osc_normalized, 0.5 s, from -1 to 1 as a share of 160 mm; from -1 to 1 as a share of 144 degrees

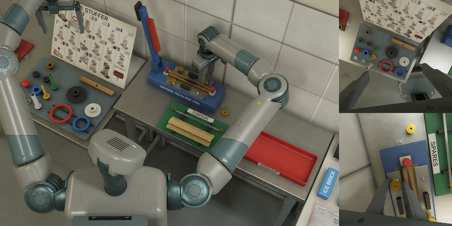R 657 -315 903, 0 0 -100, -64 77 0, 33. L 681 230 1192, 0 0 -100, 0 -100 0, 128. Base. Camera -488 -181 2447, 53 1 -85, 0 -100 -2

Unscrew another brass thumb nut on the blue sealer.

[-0.001, 0.000, -0.005, 0.000, 0.002, 0.371, 0.75, 0.000, 0.000, 0.000, 0.000, 0.000, 0.000, -1.00, 0.000, 0.000, 0.000]
